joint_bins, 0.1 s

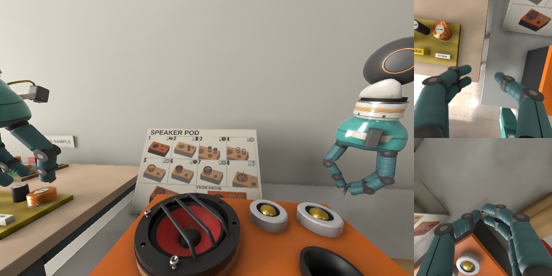R joints 82 71 -71 101 -95 77 -5, 513 -273 147, 19 1 -98, -57 -82 -11, 3, tips 0 -11 145, 12 10 146, -12 8 146. L joints 67 95 -52 133 -97 79 -27, 389 326 199, 29 6 -95, 8 -100 -4, 40, tips 0 29 146, 12 -28 147, -12 -28 147. Torso joints 478. Base. Camera 200 9 292, 98 9 -15, 10 -100 0

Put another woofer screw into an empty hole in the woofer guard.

133 118 128 129 127 133 131 4 128 128 128 128 128 128 128 128 128 128 128 128 128 128 128 128 81 128 128 128 128 128 128 128 128 128 128 128 128 128
